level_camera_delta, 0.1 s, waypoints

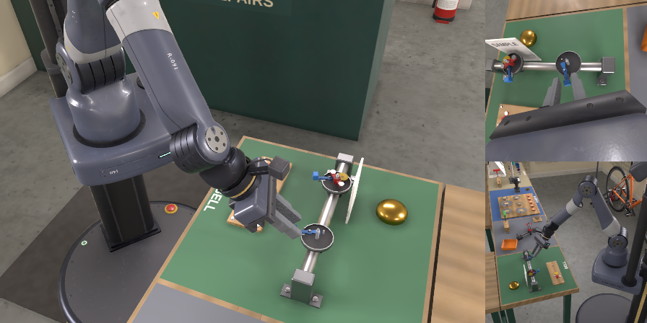R 69 604 491, 64 77 -4, -8 1 -100, 23. Base. Camera 1537, -2 68 73, 100 3 0

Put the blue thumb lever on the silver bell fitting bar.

R500499499500501500500 B500500500
